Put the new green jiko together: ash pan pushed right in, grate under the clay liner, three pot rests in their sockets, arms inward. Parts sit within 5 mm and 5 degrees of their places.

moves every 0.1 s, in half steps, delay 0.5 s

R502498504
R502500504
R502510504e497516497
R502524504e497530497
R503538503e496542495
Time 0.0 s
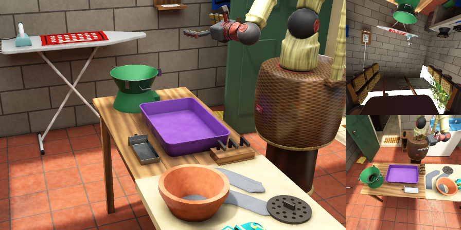C524 R528587675440507579424524440132e622511678

R502546504e492546492
R502548504e492546492
R502542504e496544495
R503538503e497542497
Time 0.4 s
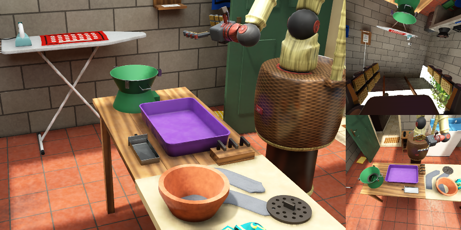C524 R528590675440507579424524440132e622514677

R503536503e499540498
R502536504e497540497
R502534504e497540497
R502534504e497540497
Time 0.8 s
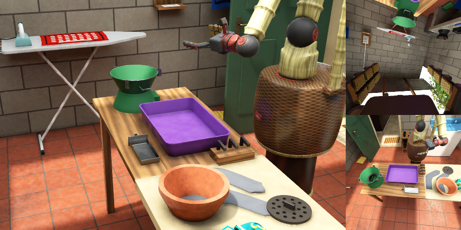C524 R528600675440507579424524440132e621523677

R502534504e497540497
R502534504e497538497
R502532504e497536497
R502530504e497536497
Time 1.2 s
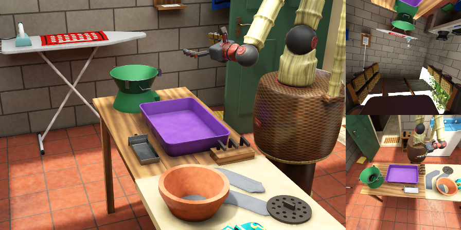C524 R528609675440507579424524440132e621531677

R502530504e497536499
R501526502e500534500
R503516501e503528501
hold
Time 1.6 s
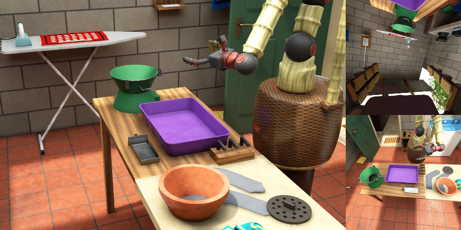C524 R528616675440507579424524440132e621539677

R502498504e499504498
hold
hold
hold
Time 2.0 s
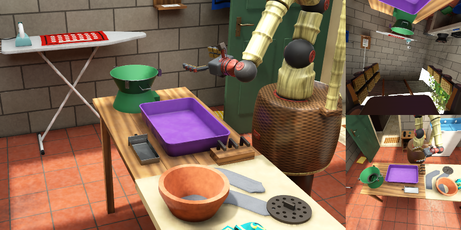C524 R528622675440507579424524440132e622546677

R493498505499498494460
R484498509498496486460
R473498514495492478460
R463500516494488470500
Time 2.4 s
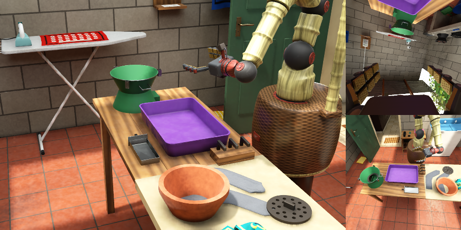C524 R528622675439507579424524440132e622546678

R457502516492486466500
R456506514492484466460
R460512513491480469460
R462516512491478469460
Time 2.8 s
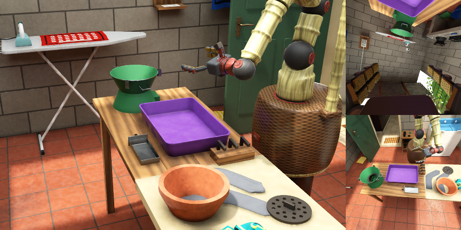C524 R525622676438514577428530437132e623544680

R464518513494476470460
R466522512494476470460
R468526511492472475460
R468526511488470483465
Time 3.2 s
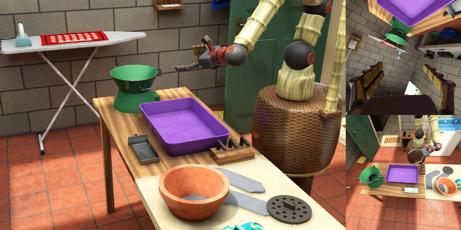C524 R515624679435533569445542428105e625539685

R470528511486466488500
R472530510487464490500
R473532509490464491500
R473538509492464491500
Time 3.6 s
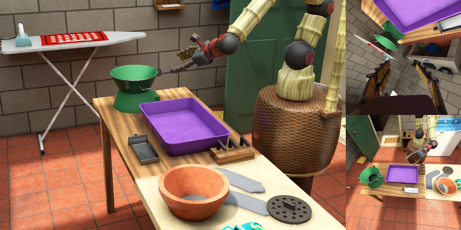C524 R507630681433550555468548418068e627535690

R471540508493464488500
R472544510496462486500
R472544510496462486500
R473544509499464487500
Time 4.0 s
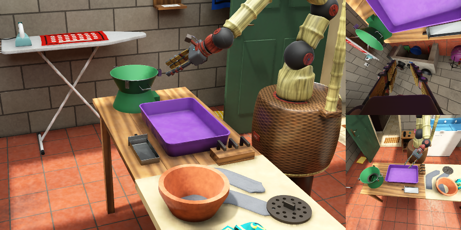C524 R501636683426559533493542410042e630535694

R474542511499464487500
R474542511499464487500
R472542512501464487500
R472542510503464486500
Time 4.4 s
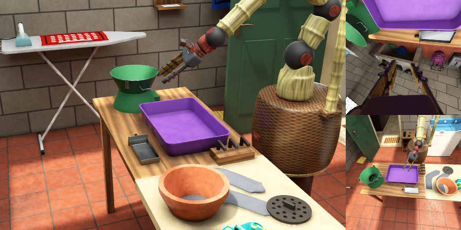C524 R494646684426567511522538410042e625535696

R473542509503464486500
R475540508503464486500
R476538510503466486500
R476538510503466486500
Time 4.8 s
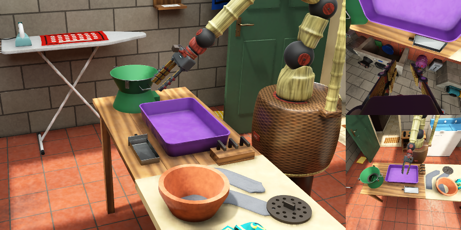C524 R488655686433574492548535419042e613535697

R477538508503466486500
R477536508501466487500
R478536509500466485500
R478536509500466485500
